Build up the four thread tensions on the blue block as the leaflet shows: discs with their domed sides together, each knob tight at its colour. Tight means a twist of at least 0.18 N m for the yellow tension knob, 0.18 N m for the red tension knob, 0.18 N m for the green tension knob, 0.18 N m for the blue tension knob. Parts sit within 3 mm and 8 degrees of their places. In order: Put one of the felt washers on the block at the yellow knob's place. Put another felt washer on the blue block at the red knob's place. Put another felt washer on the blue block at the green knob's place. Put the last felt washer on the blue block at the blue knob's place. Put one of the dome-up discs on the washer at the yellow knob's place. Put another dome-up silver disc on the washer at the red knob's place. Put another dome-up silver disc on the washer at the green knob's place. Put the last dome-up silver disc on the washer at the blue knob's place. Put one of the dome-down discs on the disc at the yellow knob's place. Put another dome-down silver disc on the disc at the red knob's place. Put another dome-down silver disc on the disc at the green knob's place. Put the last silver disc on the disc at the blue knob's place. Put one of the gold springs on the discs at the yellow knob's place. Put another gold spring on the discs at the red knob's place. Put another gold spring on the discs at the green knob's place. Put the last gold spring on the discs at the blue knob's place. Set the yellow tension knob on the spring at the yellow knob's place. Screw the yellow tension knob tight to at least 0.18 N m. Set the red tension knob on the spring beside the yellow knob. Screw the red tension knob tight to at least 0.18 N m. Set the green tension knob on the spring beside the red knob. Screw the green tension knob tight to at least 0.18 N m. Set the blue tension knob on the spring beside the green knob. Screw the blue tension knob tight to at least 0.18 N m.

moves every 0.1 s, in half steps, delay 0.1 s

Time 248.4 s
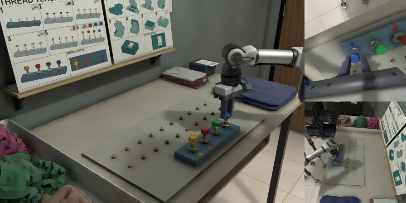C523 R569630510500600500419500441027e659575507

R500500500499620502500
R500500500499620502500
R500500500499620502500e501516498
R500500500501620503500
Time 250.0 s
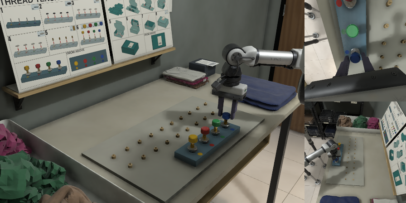C523 R569630510500600500410500543036e659577507

R500500500500380500500
R500500500500380500500e505500498
R500500500500380500500
R500500500500380500500
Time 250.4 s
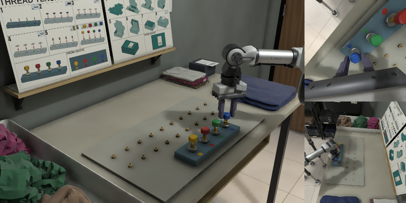C523 R569630510500600500410500457036e659575507

R500500500503380499500
R500500500502380501500e501498498
R500500500500382500500
R500500500501382498500
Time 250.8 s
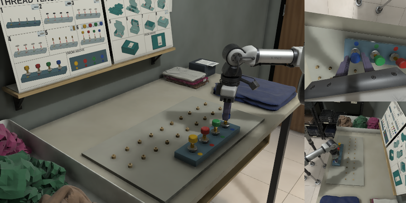C523 R569630510500600500478500403036e660574507

R500500500501380498500e502496501
R500500500501380498500
R500500500500380500500
R500500500500380500500
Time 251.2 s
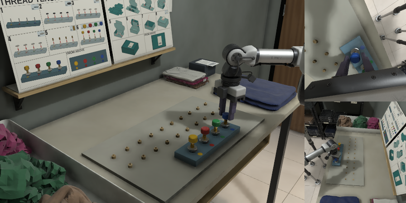C523 R569630510500600500562500421036e660573507

R500500500501380498500e497500501
R499500502501380498500
R500500500501382498500
R500500500501382498500e502496501
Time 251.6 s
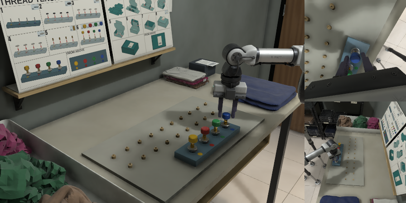C523 R569630510500600500600500499036e660572507

R500500500500380500500
R500500500500380500500
R500498500501388498483
R500500500501430498500
